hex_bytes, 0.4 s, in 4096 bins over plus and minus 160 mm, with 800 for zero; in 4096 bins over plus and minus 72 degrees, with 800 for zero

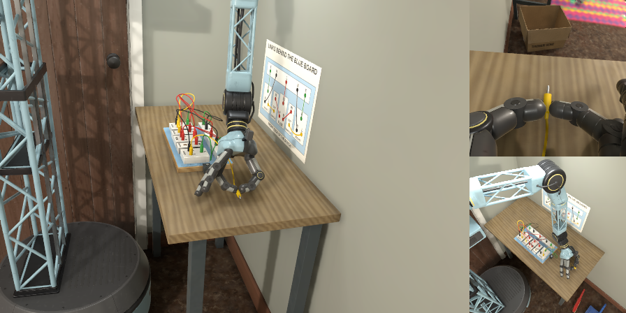R 56 581 954, 6 70 -71, -97 -14 -22, 3, tips 0 -15 158, 30 100 174, 0 12 161, -30 106 171. Camera 616, 4 44 90, 100 -8 0

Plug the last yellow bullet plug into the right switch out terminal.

82180A7A2800800800FFF8007C68278007CC8178008538408007CE81D
